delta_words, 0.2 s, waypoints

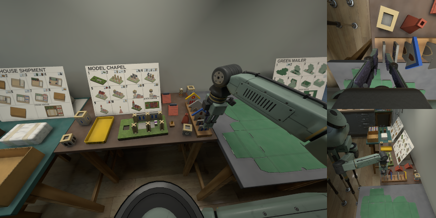R 214 414 347, 0 100 0, -9 0 100, 18. Base. Head -5 43. Camera 1346, 0 68 73, 100 0 0

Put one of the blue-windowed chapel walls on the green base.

R down 5 away 4
